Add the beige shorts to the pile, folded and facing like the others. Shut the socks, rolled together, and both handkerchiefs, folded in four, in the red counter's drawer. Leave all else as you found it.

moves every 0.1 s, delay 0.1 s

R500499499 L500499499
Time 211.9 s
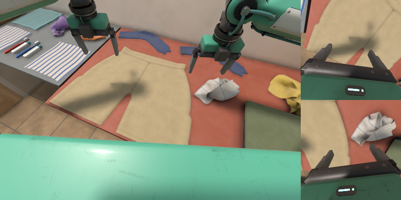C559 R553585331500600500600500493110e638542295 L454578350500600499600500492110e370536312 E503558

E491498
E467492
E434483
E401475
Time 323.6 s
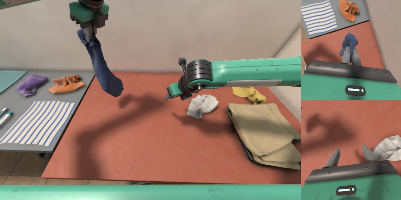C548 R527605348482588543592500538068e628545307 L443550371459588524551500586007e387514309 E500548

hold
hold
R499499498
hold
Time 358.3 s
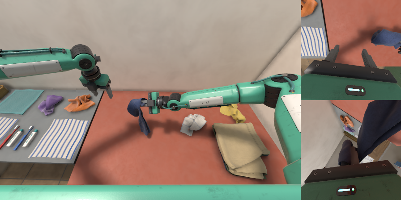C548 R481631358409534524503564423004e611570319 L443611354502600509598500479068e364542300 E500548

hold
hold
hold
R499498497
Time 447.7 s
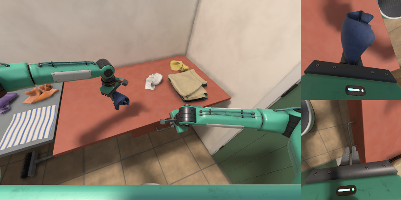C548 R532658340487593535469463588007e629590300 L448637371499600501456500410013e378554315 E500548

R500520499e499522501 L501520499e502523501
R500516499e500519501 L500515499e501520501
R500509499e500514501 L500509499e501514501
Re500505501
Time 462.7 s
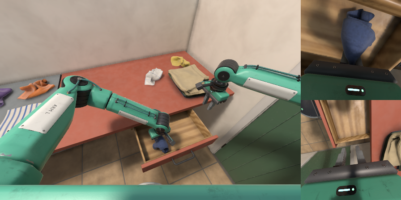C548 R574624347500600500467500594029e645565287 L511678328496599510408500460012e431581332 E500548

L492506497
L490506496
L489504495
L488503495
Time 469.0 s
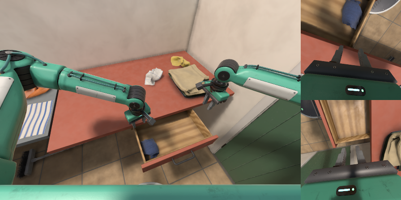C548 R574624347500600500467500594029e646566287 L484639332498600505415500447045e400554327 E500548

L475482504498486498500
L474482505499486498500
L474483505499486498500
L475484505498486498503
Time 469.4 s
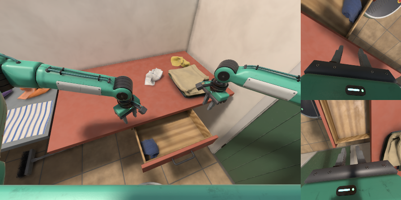C548 R574624347500600500467500594029e646566287 L474632334500600502428502431045e387550321 E500548

L475485506498486498500
R499499499 L474487507498485498500
L473488508498485498500e478495482
L473489508499486498500
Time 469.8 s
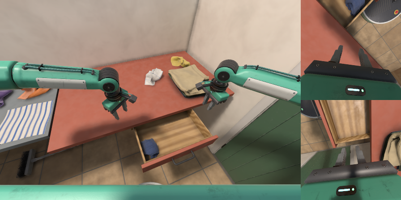C548 R574624347500600500467500594029e646566287 L463626337503600499445501417048e376549313 E500548

L473491508499486498500
L474493508498486498500
L476495508498488498500
L480497507499490498500
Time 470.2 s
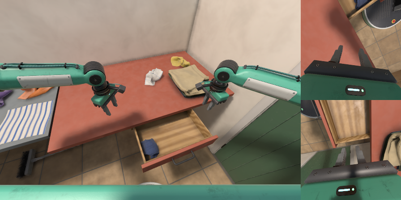C548 R574624347500600500467500594029e646566287 L452623341507600498463500407048e367548305 E500548

L485498505500493499500
L490498503500495500500
L495499501500497500500
hold
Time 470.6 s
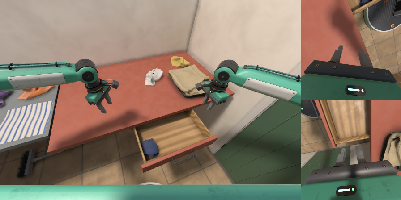C548 R574624347500600500467500594029e646566287 L446622344508600498473500404048e362549300 E500548

hold
hold
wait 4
B501499504
B506495517
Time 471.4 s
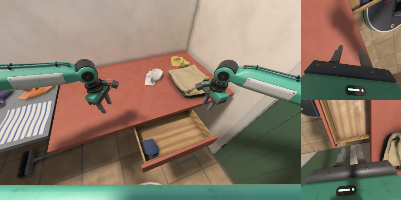C548 R574624347500600500467500594029e646566287 L446622344508600498473500404048e362549300 E500548

B512490535
B518486551
B521484560
B523483563
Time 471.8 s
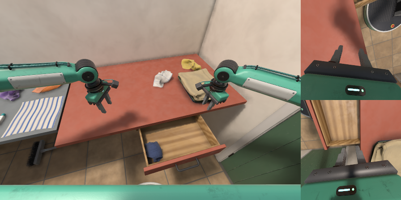C548 R574625348500600500467500594029e646566283 L446622344508600498473500404048e363549303 E500548

B521484560
B518486551
B512490536
B506496517
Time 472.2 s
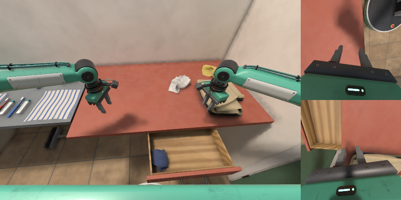C548 R574625347500600500467500594029e646566284 L446622344508600498473500404048e362549300 E500548

hold
hold
hold
hold
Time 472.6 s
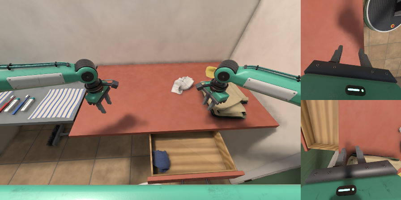C548 R574624347500600500467500594029e646566287 L446622344508600498473501404048e362549300 E500548

hold
hold
hold
R498499501500498500500
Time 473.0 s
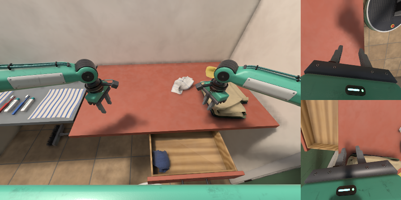C548 R574625347500600500467500594029e646566287 L446622344508600498473500404048e362549300 E500548

R496499505500496500503
R494499509501493499500
R493499512501491499500
R491500515501489499500
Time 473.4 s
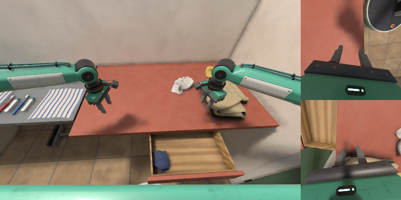C548 R572625350501600501460500591032e644566289 L446622344508600498473500404048e362549300 E500548

R489500518501487499500
R488500519501485499500
R488499519502485499503
R489500519502486499500
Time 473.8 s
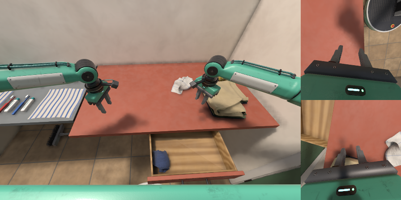C548 R568625358502600502442500582032e639566296 L446622344508600498473500404048e362549300 E500548

R489500518501486499504
R489501518501486499500
R489501519502486499500
R489501519502486499500
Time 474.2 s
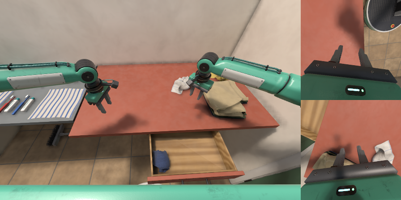C548 R564625366503600503428500569036e633567303 L446622344508600498473500404048e362549300 E500548

R489500519502485499500e485497514
R489501518501485499500
R490501519501486499504
R489501519502486499500
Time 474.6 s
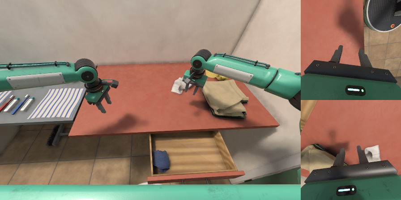C548 R558626376503600506413500550036e627566309 L446622344508600498473500404048e362549300 E500548

R490501519502486499500
R490503519502486499500
R489504519502486500500
R489506518502486500500
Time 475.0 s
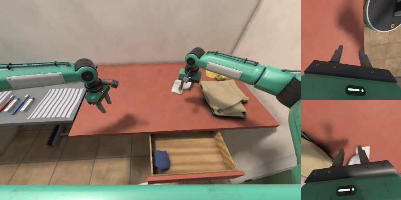C548 R554627384503600509405500530040e620566314 L446622344508600498473500404048e362549300 E500548

R490506519503486500504
R490508518503486500500
R490510518502486500504
R489511518502485500500
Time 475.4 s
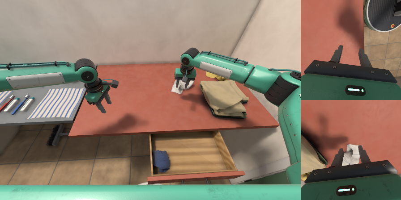C548 R549631393501599512400500509045e614568317 L446622344508600498473500404048e362549300 E500548

R489512519502485500500e480506509
R490512519502486500500e481504508
R490512518503486500500
R491512515502488500503
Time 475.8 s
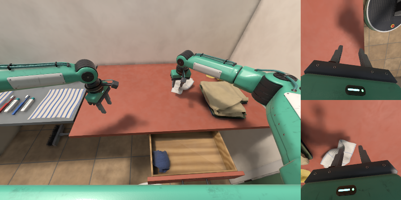C548 R545637402498599515401500487045e607571321 L446622344508600498473500404048e362549300 E500548

R493509513502490501500
R495507509502492501500
R497504506501495500500
R499501503
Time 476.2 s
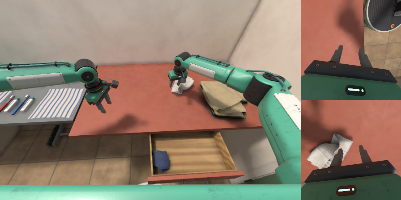C548 R542641407495599516404500473048e601573323 L446622344508600498473500404048e362549299 E500548

R500500500
R501499499501500500500
hold
R501499499
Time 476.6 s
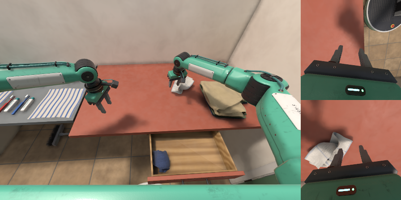C548 R542641408495598517404500472048e600574324 L446622344508600498473500404048e362549299 E500548

R500504501500499500500
R498509503500498500497
R497516504500497500500
R498520504500496500496
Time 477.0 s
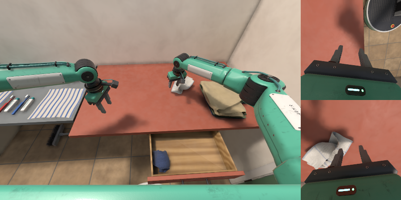C548 R541644409495598517404500470045e599575324 L446622344508600498473500404048e362549299 E500548

R500523503500496500500
R501522501500497500500
R501518499
R503512499
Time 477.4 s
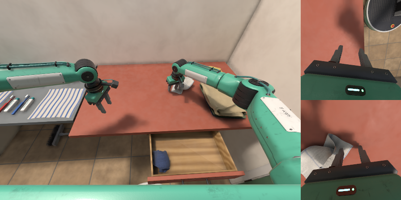C548 R541654410494599516406500466043e595580324 L446622344508600498473500404048e362549299 E500548

R503506499
R502503499500500500489
R504503500
R505503500500500500489
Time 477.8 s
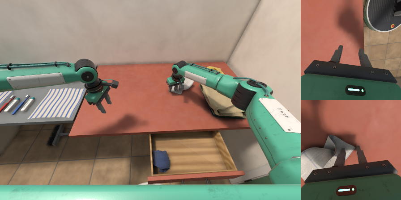C548 R542655411494599516406500466032e594582325 L446622344508600498473501404048e362549300 E500548

R507503501
R507503501500500501490
R508503501
R507503500500500500494
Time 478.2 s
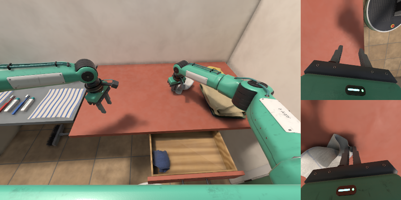C548 R544655412494598516406500466011e595582324 L446622344508600498473500404048e362549300 E500548

R508503501500500500494e497498502
R507503501e497499501
hold
hold
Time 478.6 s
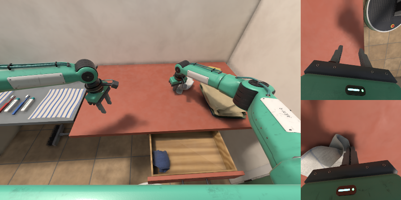C548 R546656413494598517406500465002e595581324 L446622344508600498473500404048e363549300 E500548

hold
R502499498 L500499500500500499500
R502495498499501500500 L499498501499499497500
R501487499499502500500 L498497502499498495500
R499480499500503500500 L497496503499498493500
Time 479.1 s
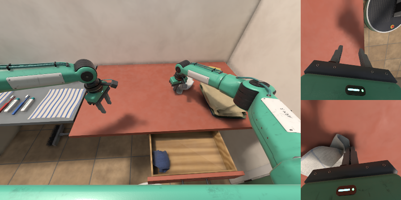C548 R546655412494599516406500466002e596581324 L446622344510599497474500404048e361549299 E500548

R499474498500503499500 L496495504499497491500
R500471498499503499500 L496494505498497489500
R499471499499503500500 L496495505498497489500
R499472499499504500500 L496496505498497489500
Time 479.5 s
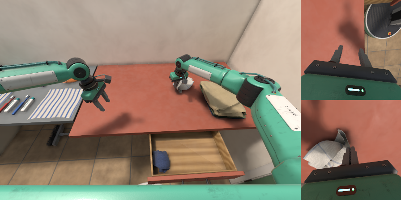C548 R546646412496599515405500470002e597576325 L444621346523597496478501403048e357552294 E500548

R499473498499504500500 L497495505498496489500
R498473498499504500500e497485503 L499496504497496489500
R498472498499504500500 L500496504498497488500
R498473498499504500500 L501497504498497489500
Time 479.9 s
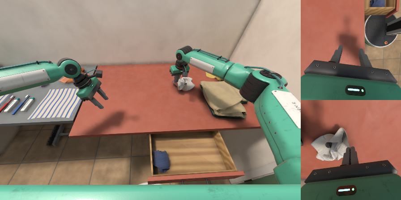C548 R545634412496599514403500476002e598570325 L443619349539592494483500401048e354555289 E500548

R497474498499506500500 L502497505499497491500
R497475497498509500500 L503498504499497492500
R497476495498511500500 L503498504500496493500
R496475494498512500500 L503498504500496494500e499502499
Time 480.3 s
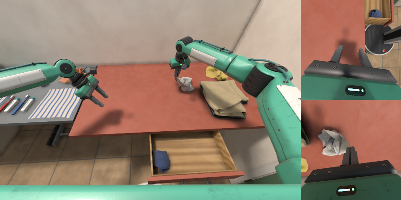C548 R544623411498599512401500485002e597565326 L443618351553585494488500401048e352558286 E500548

R495475493498512501500 L503498503500496494500e499500499
R494476493498511501500 L504498504501496493500
R493476492498511500500 L504498503500497493500
R492476490498512500500 L505498503500497493500
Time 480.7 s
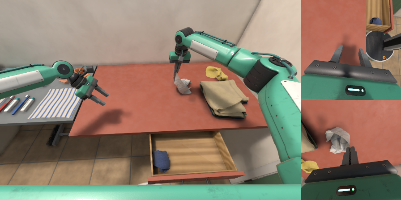C548 R542612409499600510400499502002e596560327 L444617353561579497494501400048e351559285 E500548

R492476490498512500500e493487502 L505497504500496494500
R493476489498512501500e493487503 L505498503500496494500
R493477489498511501500e494489502 L505498503500497493500
R493478489497511500500 L505498503500497493500
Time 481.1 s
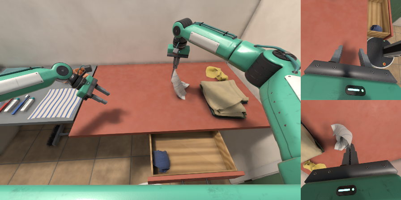C548 R538602405500600507402499520002e595554327 L446617355568573500499501400048e351561284 E500548

R492477489498512500500 L505497504501496494500
R492479488498512501500 L505498503500496494500
R492479488498512501500 L506498503500496493500
R492480489498512500500 L506498503500497493500
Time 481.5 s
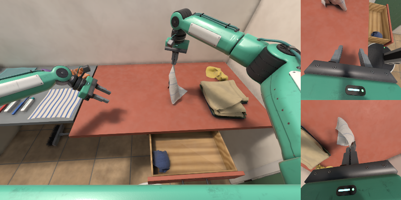C548 R534593401500600504407499537002e594550327 L448617357575566504505501400048e350563282 E500548

R493480489498511500500 L505498503500497494500
R493480489497511501500 L505497503500497494500
R494481490498512502500 L505497503501497494500
R494481491499511502500e496490500 L504497504501498494500
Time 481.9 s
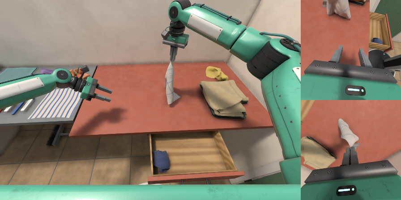C548 R530585397500600500415500553002e592547327 L450616359581559508510500400048e350566282 E500548

R494481491499511502500 L504498503501499494500
R494482491498512502500 L505498503501499495500
R494483490498512502500 L505498503501499495500
R494482490499511502500 L505497503501499495500
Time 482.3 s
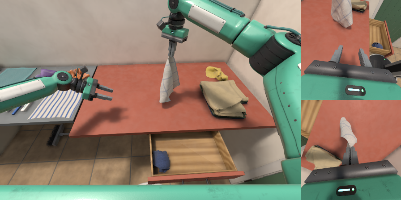C548 R527577393497600498426499567002e591543327 L451616361585551510512500401048e350569282 E500548

R494483490499511502500 L505497502501499494500
R494483490499511502500 L505497503501499494500
R493483491498512502500 L504498503501499495500
R493483491498512502500 L504498503501499495500
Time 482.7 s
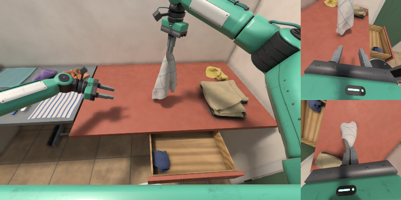C548 R524570390494600498438498578002e591540327 L453615362589544512513500401048e351572282 E500548

R494484490499512502500 L505498502501499494500
R494485490499511502500e499492498 L506497503501499494500
R495485490499511503500 L505498503501499495500
R494484490499512503500 L505498503501499495500e504515501
